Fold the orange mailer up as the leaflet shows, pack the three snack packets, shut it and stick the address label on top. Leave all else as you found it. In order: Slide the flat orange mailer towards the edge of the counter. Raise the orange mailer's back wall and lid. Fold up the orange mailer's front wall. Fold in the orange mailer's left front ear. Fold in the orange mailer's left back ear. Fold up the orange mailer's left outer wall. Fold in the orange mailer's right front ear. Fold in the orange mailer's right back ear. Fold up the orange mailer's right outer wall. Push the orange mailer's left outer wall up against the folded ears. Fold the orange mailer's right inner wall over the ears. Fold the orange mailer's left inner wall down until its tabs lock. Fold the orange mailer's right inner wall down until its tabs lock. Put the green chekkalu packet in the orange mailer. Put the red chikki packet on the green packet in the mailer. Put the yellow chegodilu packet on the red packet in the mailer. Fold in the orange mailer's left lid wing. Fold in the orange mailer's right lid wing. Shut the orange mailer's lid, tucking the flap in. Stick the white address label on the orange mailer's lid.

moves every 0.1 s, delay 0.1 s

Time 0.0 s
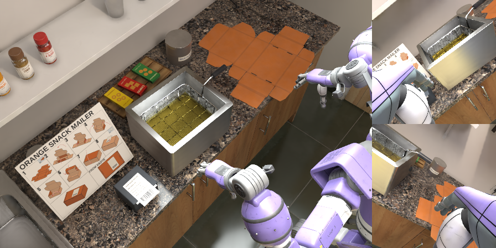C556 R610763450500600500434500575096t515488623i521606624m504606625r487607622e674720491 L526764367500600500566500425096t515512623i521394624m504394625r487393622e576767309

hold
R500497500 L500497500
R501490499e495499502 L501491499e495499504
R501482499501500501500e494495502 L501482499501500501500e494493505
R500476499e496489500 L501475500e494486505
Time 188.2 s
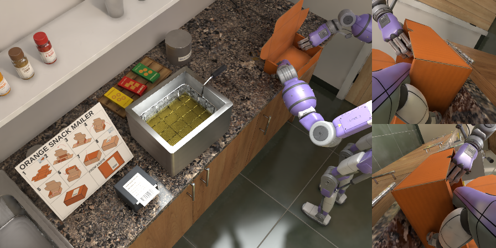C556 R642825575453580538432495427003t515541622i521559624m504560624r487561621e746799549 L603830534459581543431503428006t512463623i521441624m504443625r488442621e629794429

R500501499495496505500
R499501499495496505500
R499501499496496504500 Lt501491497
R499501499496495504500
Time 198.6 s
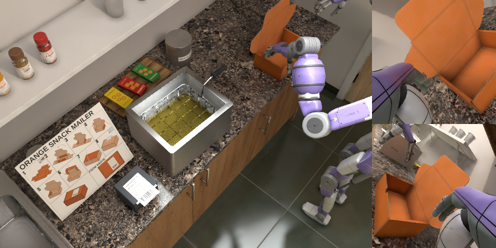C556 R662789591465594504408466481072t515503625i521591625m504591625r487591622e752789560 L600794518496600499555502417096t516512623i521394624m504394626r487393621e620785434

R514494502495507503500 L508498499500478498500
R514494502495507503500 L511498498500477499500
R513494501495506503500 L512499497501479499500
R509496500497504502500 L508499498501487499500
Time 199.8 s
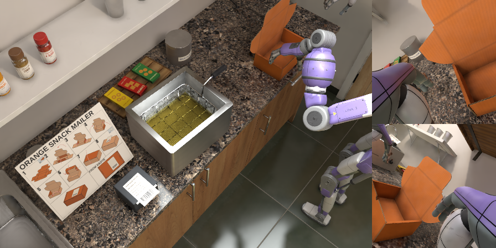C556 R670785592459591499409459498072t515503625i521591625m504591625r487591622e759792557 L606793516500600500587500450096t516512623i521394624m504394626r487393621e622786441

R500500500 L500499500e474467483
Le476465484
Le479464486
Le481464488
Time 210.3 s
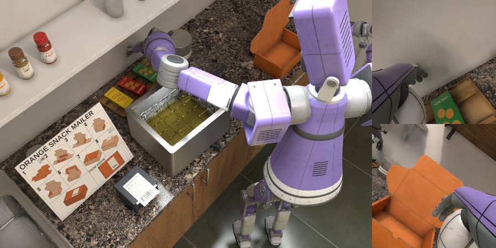C556 R649785545468591525428459556072t515503625i521591625m504591625r487591622e696792462 L454810536503600498581496441096t515533610i521374610m504374612r487373608e489736454

hold
L500518500
L500534500
L500536500501500501500
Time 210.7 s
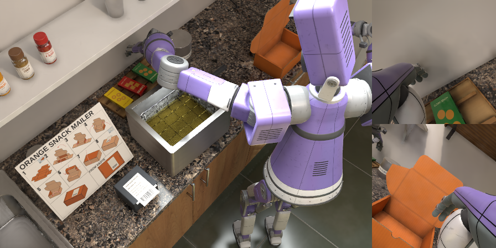C556 R650785546468591525428459556072t515503625i521591625m504591625r487591622e696792463 L454812537503600498581497441096t515533610i521374610m504374612r487373608e489737454

L500527501
L501522500502500501500
L501519499
L500512499501499501500
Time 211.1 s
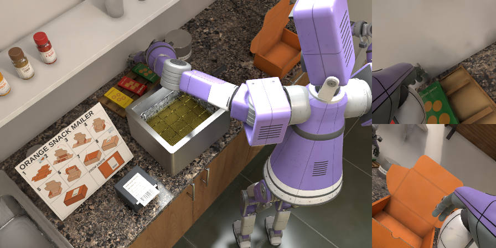C556 R650785546468591525428459556072t515503625i521591625m504591625r487591622e696792463 L454825537501600500581499441096t515533610i521374610m504374612r487373608e492744457

hold
hold
L500500500t500497502i500501501m500503502r500503502
Lt500491506i500507506m500508507r500508507
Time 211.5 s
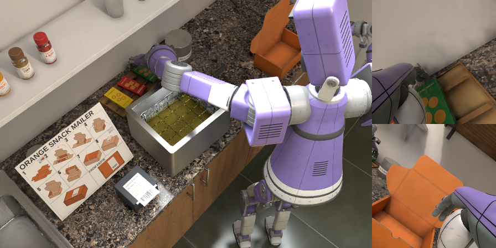C556 R650785546468591525428459556072t515503625i521591625m504591625r487591622e696792463 L454828537501600501581500441096t515533610i521374610m504374612r487373608e492745458

Lt500488508i500510508m500512509r500512509
Li500511508m500512508r500512508
Lt500496503i500511507m500506503r500506504
Lt500504498i500501500m500501500r500501500
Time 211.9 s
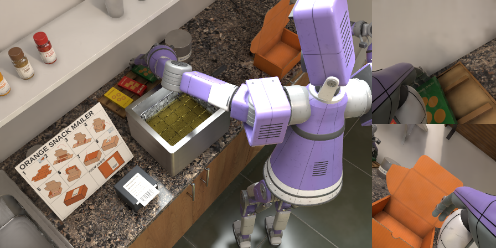C556 R650785546468591525428459556072t515503625i521591625m504591625r487591622e696792463 L454828537501600501581500441096t515523617i521383617m504384620r487384616e492745458

Lt500500499i500501499m500501499r500501500
Lt500492503i500503500m500502500r500503501
Li500506502m500504501r500501501
L500500500t500490504i500510505m500508503r500501501
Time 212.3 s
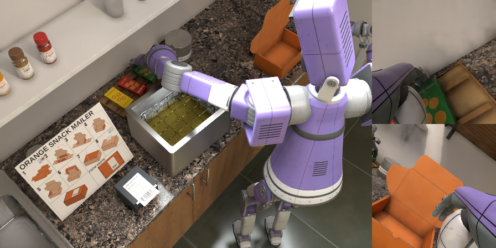C556 R650785546468591525428459556072t515503625i521591625m504591625r487591622e696792462 L454829537501600501581500441096t515524616i521386618m504386620r487386617e492745458

Lt500489504i500511505m500509503r500503501
Lt499489504i500511505m500509503r500504501
hold
L500499500r500501501
L502490500499500499500t498488504m500507502e498491499
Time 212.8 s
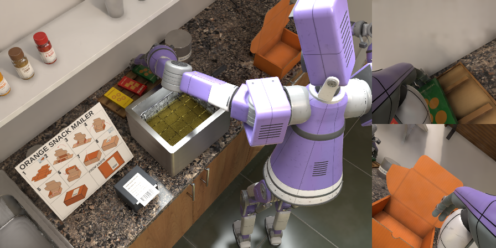C556 R650785546468591525428459556072t515503625i521591625m504591625r487591622e696792462 L454828537500600501581500441096t516522617i521387620m504388622r487387618e492745458

L505478500498500499500e496484496
L516469498497501500500r501504501e493478490
L528466496
L536466495498501500500
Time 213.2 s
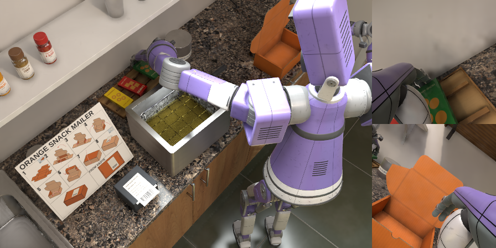C556 R650785546468591525428459556072t515503625i521591625m504591625r487591622e696792463 L457820537501600499581498441096t516522618i521387620m504387622r487387618e490739455

L540465495499502501500
L542466494499503500500
L544467493500504499500e496484489
L545470493500506499500e497485490
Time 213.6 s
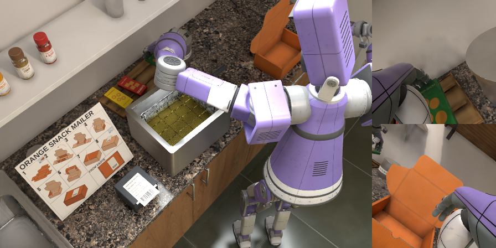C556 R650785546468591525428459556072t515503625i521591625m504591625r487591622e696792462 L473805534500600498579499439096t516522618i521387620m504388622r488387618e487731449

L547473493501508499500e497490491
L550479493501510499500e499492496
L552482494500512499500
L553487495499512500500
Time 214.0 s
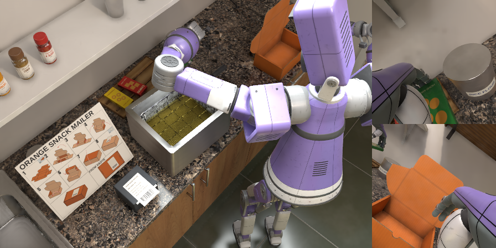C556 R650785546468591525428459556072t515503625i521591625m504591625r487591622e696792463 L494794531500600500572500430096t516522618i521387620m504388622r488387618e486726445

L554491495498512500500
L555494494497513500500e509491516
L555495493497513500500e510489517
L554497491498513500500e511492518
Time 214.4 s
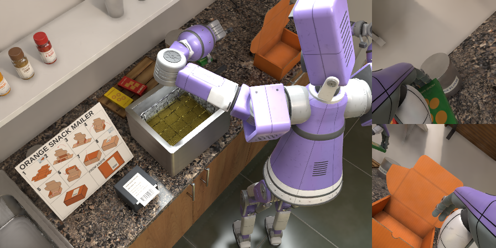C556 R650785546468591525428459556072t515503625i521591625m504591625r487591622e696792463 L517790529499600498558499418096t516522618i521387620m504388622r488387618e488723449

L554499490499513498500e511494517
L552501489500514497500e511496516
L551503488501514496500t498490503m501507501r499503501e510498515
L552505485502515495500e509501514
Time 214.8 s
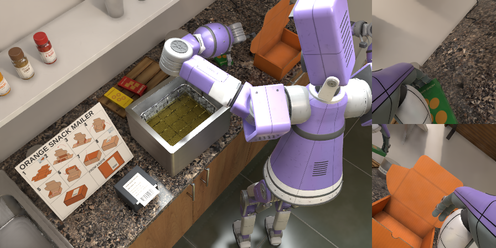C556 R650785546468591525428459556072t515503625i521591625m504591625r487591622e696792463 L539789525500600497541497409096t516522618i521387620m504388622r488387618e493720457

L552506484503515494500e509504514
L550507486504516494500e509506514
L550509488505517493500e511509516
L551510494505517494500e515510520
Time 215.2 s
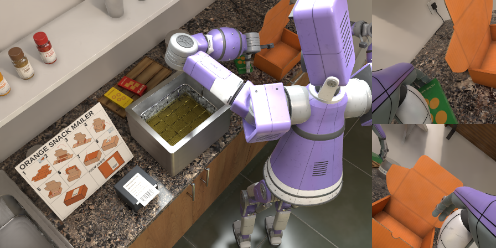C556 R650785546468591525428459556072t515503625i521591625m504591625r487591622e696792463 L562792519507600500518499402096t516522618i521387620m504388622r487387618e497722463

L551512501505517495500e520512525
L550512511505516496500e525511527
L547513520504515498500e529510528
L543510529503514500500t497490503r501504501e534506527
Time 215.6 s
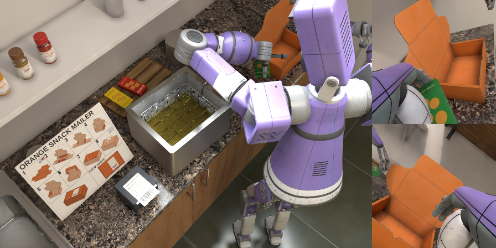C556 R650785546468591525428459556072t515503625i521591625m504591625r487591622e696792463 L584796519514599505494506400096t516522618i521387620m504388622r487387618e506726474

L539511536502513502500e537504526
L535510542501512504500e540502524
L531509546500510505500e542500521
L528507549500508505500e545499519
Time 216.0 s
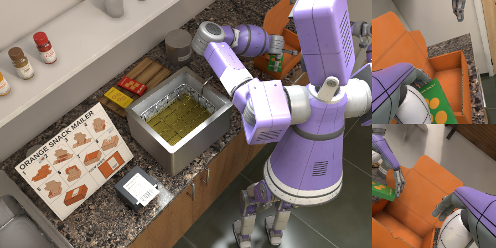C556 R650785546468591525428459556072t515503625i521591625m504591625r487591622e696792463 L601801533512599504474507404096t515522618i521387620m504388622r488388618e522728485

L525507550499508506500e549501517
L523507551499507507500e551507514
L521504548499506506500e549513510
L512503530e531511505
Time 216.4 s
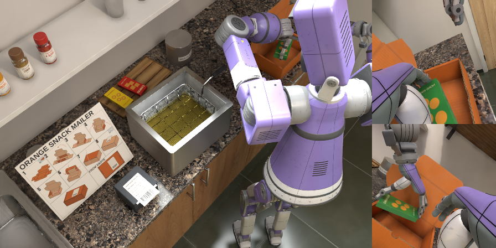C556 R650785546468591525428459556072t515503625i521591625m504591625r487591622e696792463 L613805554503600500462501408096t515522618i521387620m504388622r488387618e543729493

L503500512501501501500
hold
L498499501
L499503501
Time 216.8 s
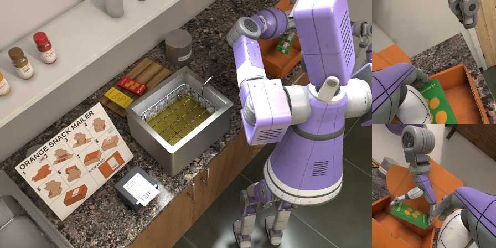C556 R650785546468591525428459556072t515503625i521591625m504591625r487591622e696792463 L616806561500600500458500409096t515522618i521387620m504388622r488387618e551732494

L500523501
L500544500
L500552500e507539499
L499544501e507536497
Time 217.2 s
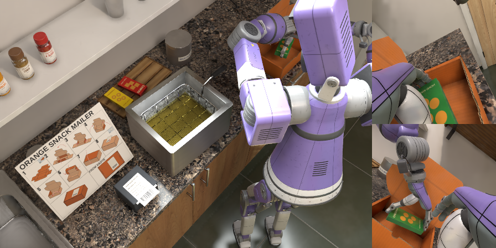C556 R650785546468591525428459556072t515503625i521591625m504591625r487591622e696792462 L616816561500600499458500409096t515522618i521387620m504388622r488387618e553738494

L499535500
L500522500t502493503i499507502m500505501r500503501
L500512499t499498501i500502501m500502500r500501501
L500504500t499500500i500499500m500499500r500499500
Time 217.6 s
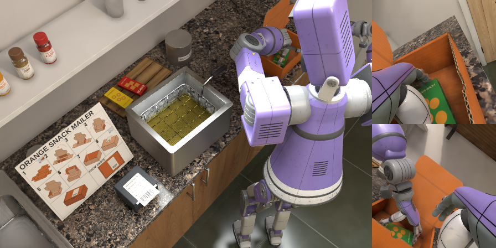C556 R650785546468591525428459556072t515503625i521591625m504591625r487591622e696792463 L615831561500600500459500409096t516522618i521387620m504388622r488388618e556750493

Lt498501499i500499499m500498499r500498499
Lt500502499i500499499m500498499r500498498
Lt503502498i500498498m500498498r500497498
Lt501504497i500494496m500494495r500494496
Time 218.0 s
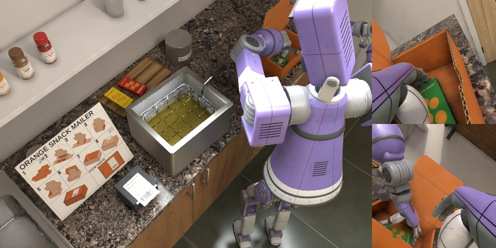C556 R650785546468591525428459556072t515503625i521591625m504591625r487591622e696792462 L615832561500600500459500409096t516524617i521385619m504385621r488386617e556751493

Lt497508494i500492494m500491493r500491494
Lt497505496
Lt498502498
hold
